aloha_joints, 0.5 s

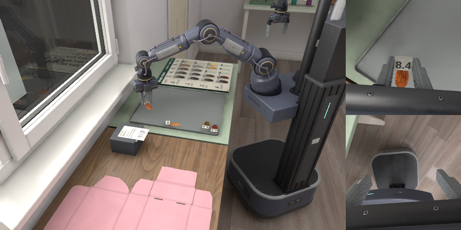R joints -25 11 5 106 -19 74 37, 361 -108 241, 0 0 -100, 0 -100 0, 110. L joints 75 40 -7 50 2 69 -78, 165 779 67, 0 0 -100, 5 -100 0, 29. Torso joints 431. Base. Camera -992 1068 815, 77 -29 -58, -35 -94 0
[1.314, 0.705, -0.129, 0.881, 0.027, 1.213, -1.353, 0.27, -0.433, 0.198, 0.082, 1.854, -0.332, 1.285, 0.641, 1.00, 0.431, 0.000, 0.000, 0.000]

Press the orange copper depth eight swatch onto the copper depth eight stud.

[1.023, 0.417, -0.203, 1.482, -0.053, 0.923, -0.916, 0.18, -0.434, 0.198, 0.083, 1.854, -0.332, 1.285, 0.642, 1.00, 0.431, 0.000, 0.000, 0.000]
